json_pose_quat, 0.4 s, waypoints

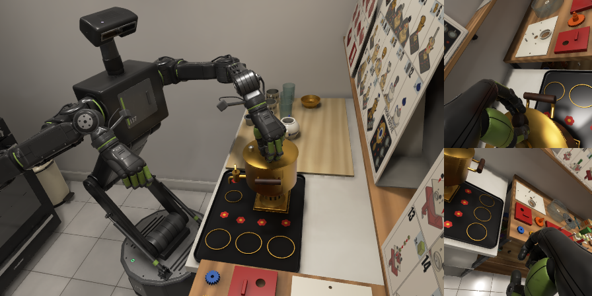R 392 -300 257, 0 0 -100, 100 0 0, 8, tips 17 31 106, 18 64 108, 7 43 74, -10 41 66, -22 39 60. L 646 -15 249, -2 2 -100, -91 41 2, 19, tips 16 -30 124, 24 -63 125, 6 -66 125, -10 -41 60, -21 -40 54. Base. Camera 1024 -708 827, -51 65 -56, 83 55 -12
{"right": {"position": [0.392, -0.300, 0.257], "rotation": [0.001, -0.706, -0.708, 0.001], "gripper": 0.008, "thumb": [0.017, 0.031, 0.106], "index": [0.018, 0.064, 0.108], "middle": [0.007, 0.043, 0.074], "ring": [-0.010, 0.041, 0.066], "little": [-0.022, 0.039, 0.060]}, "left": {"position": [0.646, -0.015, 0.249], "rotation": [0.002, 0.542, -0.840, -0.012], "gripper": 0.019, "thumb": [0.016, -0.030, 0.124], "index": [0.024, -0.063, 0.125], "middle": [0.006, -0.066, 0.125], "ring": [-0.010, -0.041, 0.060], "little": [-0.021, -0.040, 0.054]}, "base": [0.000, 0.000, 0.000]}

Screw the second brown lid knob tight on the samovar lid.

{"right": {"position": [0.392, -0.301, 0.257], "thumb": [0.017, 0.031, 0.107], "index": [0.018, 0.063, 0.108], "little": [-0.021, 0.039, 0.060]}, "left": {"position": [0.647, -0.015, 0.250], "rotation": [0.004, 0.527, -0.850, -0.010], "gripper": 0.026, "thumb": [0.017, -0.027, 0.125], "index": [0.024, -0.068, 0.125], "middle": [0.006, -0.070, 0.126], "ring": [-0.010, -0.040, 0.061], "little": [-0.021, -0.040, 0.055]}}
